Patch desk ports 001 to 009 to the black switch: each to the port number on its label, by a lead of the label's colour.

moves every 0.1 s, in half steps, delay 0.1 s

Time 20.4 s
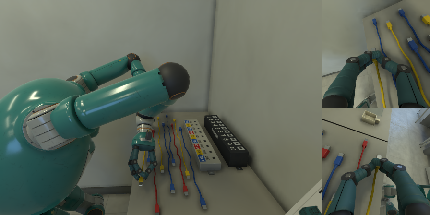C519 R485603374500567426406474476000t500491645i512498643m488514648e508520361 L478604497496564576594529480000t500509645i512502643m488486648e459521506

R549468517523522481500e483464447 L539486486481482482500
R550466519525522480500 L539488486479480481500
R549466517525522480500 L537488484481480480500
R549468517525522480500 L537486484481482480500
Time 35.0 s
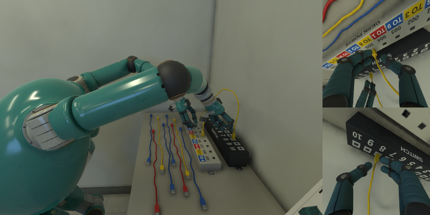C519 R570583427558581507453526585019t500482645i512517646m488518646e508518356 L540591457551586499548472583018t500518646i512483647m488483647e459524509

R439416496491494508500 L456502588522522521500
R438418495491492508500e475452488 L457508592522520521500e466490534
R439432494490490510500e475456491 L458510593523522522500e468492530
R444454492487490512500 L458510593523522522500e469496529
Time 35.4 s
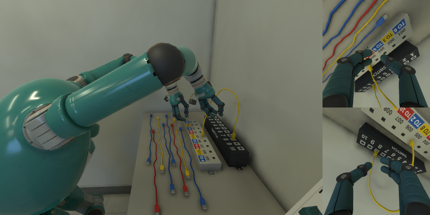C519 R557566426553584505448528580019t500482645i512517646m488518646e503508352 L530590475537593506565469569018t500518646i512483647m488483647e451521517

R448486494484486515500 L457512595523522522500e469500529
R451514497481482518500 L458512593522522521500e469502529
R452534495478480520500 L459512591522522521500e471500524
R454542494477480519500 L457510589523522522500
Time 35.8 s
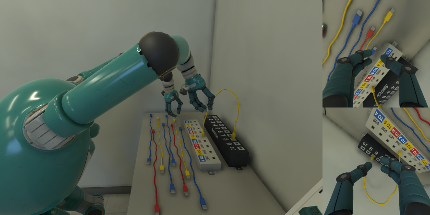C519 R545561424544590500437531571019t500482645i512517646m488518646e500504351 L520592495523596517580471552018t500518646i512483647m488483647e444521524

R454544491477480519500 L459510579525522521500
R452544493477478522500 L461508567523522519500
R452544495477478522500 L464508553522520521500
R453542497478480520500 L466506540522520521500
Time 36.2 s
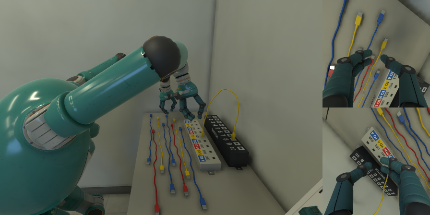C519 R534571422531594490422532554019t500482645i512517646m488518646e502507355 L510595513512595530592478533018t500518646i512483647m488483647e438521528

R452544495478480520500e505510528 L466506531523522522500t500507500i500493500m500493500
R454542494478478520500 L465506530523522522500
R454538494477478519500 L465506530522522521500
R456534497477480519500 L465506530522522521500i500497500e499494499
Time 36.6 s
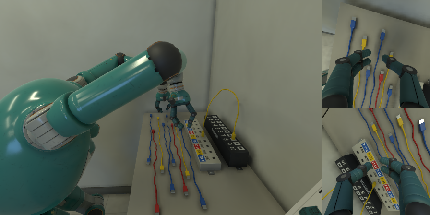C519 R524580421520595478410527535019t500482645i512517646m488518646e503509361 L502596521502590544598490516027t500523646i512479647m488479647e438521528

R458528499477480522500 L465506530522522521500e499494499
R460524499477478522500 L466506529522522521500e497496500
R460522499478478520500t500493500i500508500m500507500 L465506530522522521500e496498501
R460520499477480519500 L465506530522522521500
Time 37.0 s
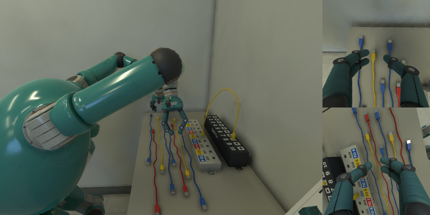C519 R514586419510592463403517516019t500482645i512517646m488518646e504513369 L495597528497581558600504499032t500525646i512476647m488476647e437520528

R460518499477480519500 L465506530522522521500
R459520500478480520500 L465508530522520521500
R460520499478478520500 L469512526521518519500
R460520499478478520500e491516546 L477518519518518516500
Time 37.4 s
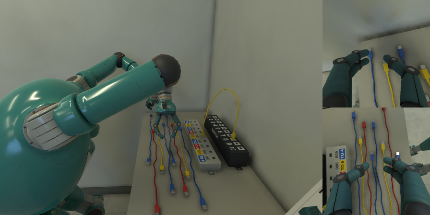C519 R505590419504586449400504499032t500475645i512524646m488524646e504518377 L487598535496570571597521485032t500525646i512476647m488476647e435520529

R460520499477480519500e483506552 L485520511512514513500
R459520500475480520500e477502554 L493518507508508509500
R460520499478480520500e477506554 L497512503504504504500
R462520500478478520500e474506554
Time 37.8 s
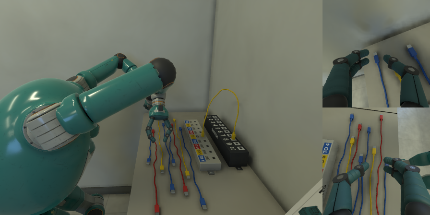C519 R496595418501576435402488483033t500475645i512525646m488525646e501520388 L484601538497562578592533478032t500525646i512476647m488476647e437522529

R466524499480480519500e476510550
R475526499482484516500e479516545
R484526501487488512500 L500502500
R493520501493492507500
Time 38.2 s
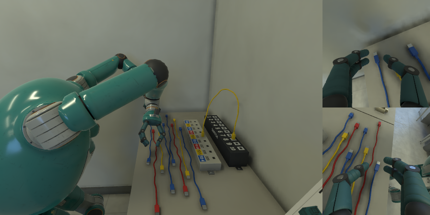C519 R489599417502565424408471473033t500475645i512525646m488525646e495522398 L484602538497562579592533477032t500525646i512476647m488476647e437522529

R497512500497496503500
hold
R500502500
hold
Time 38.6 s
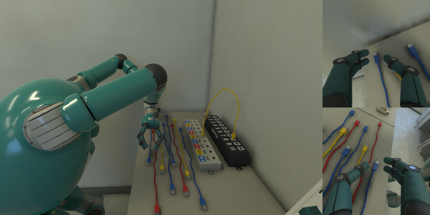C519 R488602417503562422411467470033t500475645i512525646m488525646e495525401 L484602538497562579592533477032t500525646i512476647m488476647e437522529

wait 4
L500502500
hold
hold
hold
R499506496497504500500t500504500i500495500m500496500 L499506501t500494500i500505500m500506500
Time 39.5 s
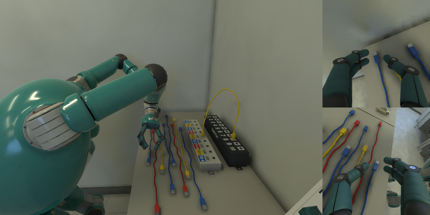C519 R488602417503562422410467470033t500475645i512525646m488525646e495525401 L484602538497562578592533477032t500525646i512476647m488476647e437522529

R497514494497508500500 L497514506
R495524491500510500500t500504500m500496500 L495520510501498501500t500494500i500505500m500506500
R495528488500512500500t500504500i500496500m500496500 L494524511t500496499m500503499
R496528490500512500500i500498500m500498500 L494526508t500491497i500506498m500507498
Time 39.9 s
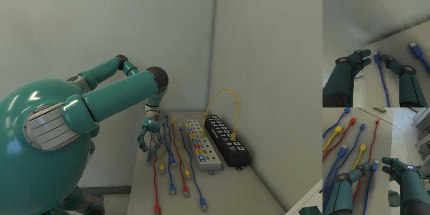C519 R487607415497561421409466477024t500479645i512520646m488520646e496529400 L483606539496561579592534478020t500519646i512481647m488482647e438525529

R496526493500510500500t500512496i500491497m500491497 L496524507t500499500i500502500m500501500
R497524494t500503499i500498499m500498499e501512504 L497522503
R500522497t500509497i500492498m500492498 L500518500t500504501
R500516500t500495502i500503502m500502502 L500514500
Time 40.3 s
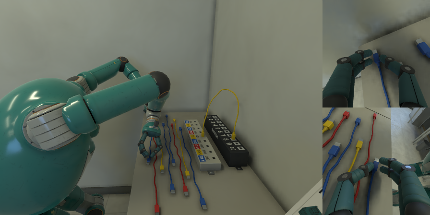C519 R486611414494561421408466481012t500486643i512515645m488515645e497532400 L482610540496561579592534478016t500517645i512483646m488484647e439526529

R500512500t500499502i500500502m500500502 L500512500t500496500i500504500m500504500
R500508500t500500503i500499502m500499502 L500508500i500505500m500505500e498510504
R500506500t500497501i500496500m500496500 Li500505500m500505500
R500504500i500495500m500495500 L499506501t500496500i500505500m500506500
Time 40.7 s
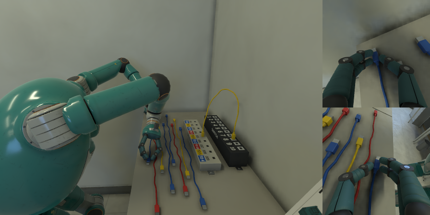C519 R486614414494561421408466481011t500486645i512514647m488514647e497533401 L482612540496561579592534478011t500514645i512486647m488486647e440528529

R500504500i500495500m500499500 L499506501500500500500t500501500i500505500m500501499
Ri500495500 Li500505500m500500499
Ri500495500m500501500 Li500505500
Rt500499501i500499500m500498500 L497506500i500503500m500502500
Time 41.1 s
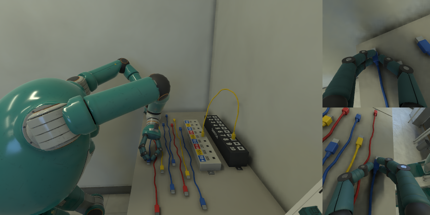C519 R486614414494561421408467481009t500485644i512508647m488513647e497534401 L482613540496561579592533478007t500513645i512491647m488486647e440529530

R501504501500500500500t500511496i500491496m500488496 Lt500489496i500509496m500512496
Rt500523489i500482490m500479490 Lt500477488i500517490m500521490
Rt500530482i500477486m500473485 Lt500469480i500523485m500528485
Rt500526483i500483489m500472484 Lt500472482i500517489m500529485
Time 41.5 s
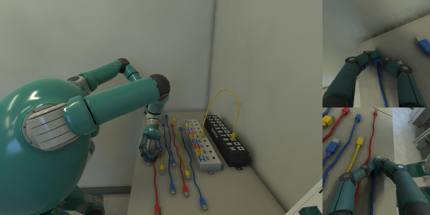C519 R487614414494561421408467481000t500490643i512498642m488513647e497534401 L482613540496561579592533478000t500509643i512502642m488486647e440529530

Rt500525484i500486491m500469483 Li500514492m500531484
R497502500t500524485i500487492 Lt500475485
R497500500t500524486m500468483 L499502501
R499494501 L499498501
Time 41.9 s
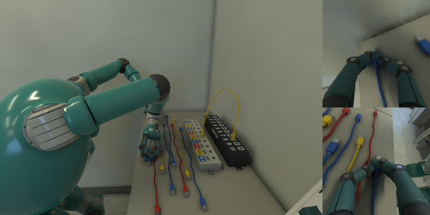C519 R487614414494561421408467481000t500492642i512495641m488513647e497534401 L482613540496561579592534478000t500508642i512504641m488486647e440529530

R499480501 L499488501
R500466500501502499500t500519490i500491495m500472486 L497474500t500477486i500511493m500530484
R504456499504504496500t500514494i500495498m500476489e499460484 L500464497497498497500t500482491i500507496m500526488
R513452499509508492500t500509497i500499500m500480492e499452479 L506460495495494494500t500488495i500503499m500521491
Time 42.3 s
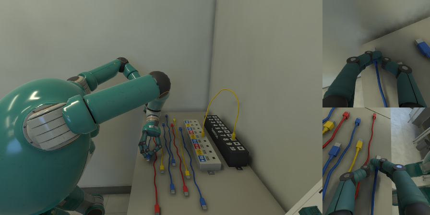C519 R487609414493562422407467482000t500491642i512496641m488513647e498531399 L482609540496561579592533478000t500508643i512504641m488486647e438527530

R526456498515514486500t500508497i500499500m500482492e504450466 L515466489492490491500t500492497i500499500m500518492
R538462497519518482500 L525472485488486487500t500491496
R544466497520520481500 L532480481484482482500i500501499
R544466497522520480500t500511495m500482492 L535484479481480482500
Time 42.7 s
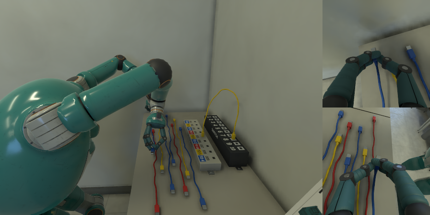C519 R493600414493571430403480489000t500489644i512497642m488513647e498521392 L486602537495568573596524484000t500509644i512502642m488486647e436524531

R544468497523522478500 L535488479479480481500
R544468497525522477500 L535488479479480481500
R544468497523520478500e498458448 L535488479479482481500
R544468497523520478500e495460450 L535486479481482480500
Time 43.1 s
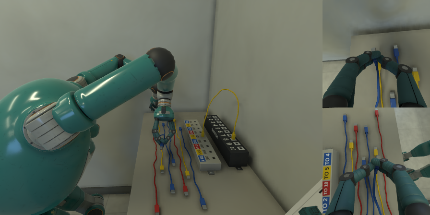C519 R502594414495584446400496503000t500489644i512497642m488513647e500512381 L493600533496579561600508496000t500509644i512502642m488486647e436523530

R544468497523522478500e495466450 L535486479481480480500
R544468497523522478500e496474449 L535488479479480481500
R544466497523520478500e503488442 L535488479479480481500
R544464497523520478500e505492441 L533488480481480480500
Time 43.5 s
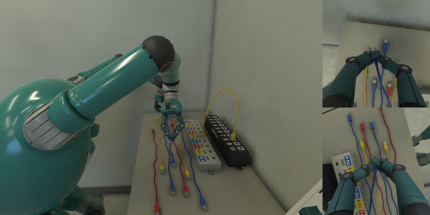C519 R512587414502592462402510520000t500489644i512497642m488513647e499505370 L501597528500587549599494511000t500509644i512502642m488486647e436523530

R545462496523522478500 L533486477481480480500
R545458496523522478500e498490448 L533486474478480479500
R547454495523520478500e499498446 L534486471479480481500
R547452495523520478500 L534484463479480481500
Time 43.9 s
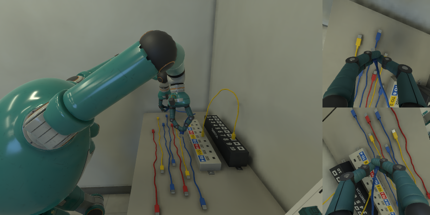C519 R522578414512597478410520537000t500489644i512497642m488513647e499503358 L508595522508593536594482527000t500509644i512502642m488486647e437523530

R547450495523522478500 L537484452479480481500
R545450496523522478500e497502456 L536482445479480481500e512492489
R547450495523520478500e499506458 L536482442481482480500e513490488
R548452493523520478500e499506460 L537480440481482480500
